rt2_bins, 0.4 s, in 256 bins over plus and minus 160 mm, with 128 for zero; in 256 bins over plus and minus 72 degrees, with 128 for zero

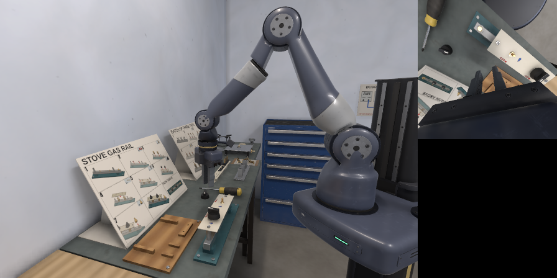R 379 -272 135, 1 0 -100, -20 98 0, 25. Base. Camera 631 390 438, -36 -91 -20, -93 37 -2

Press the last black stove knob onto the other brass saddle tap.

0 111 60 95 128 128 183 198 128 128 128
